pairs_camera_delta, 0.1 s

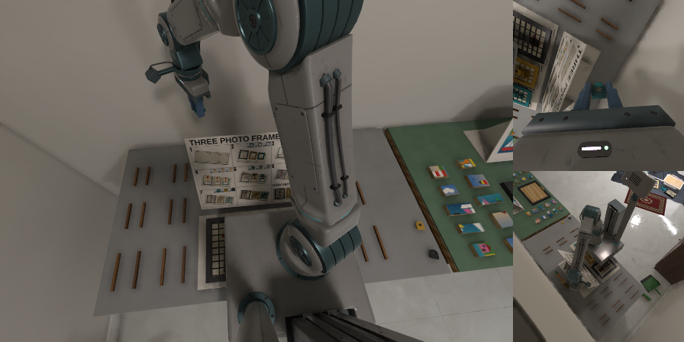R -180 -188 643, -7 51 86, -61 -70 37, 27. Base. Head -6 62. Camera 798, 0 -47 -88

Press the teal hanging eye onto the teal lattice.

position x=+0 y=+0 z=+0 rotation rx=+0.0 ry=+0.0 rz=+0.0 grip=-26 | base forward=-6 left=+0 turn_left=+0.0
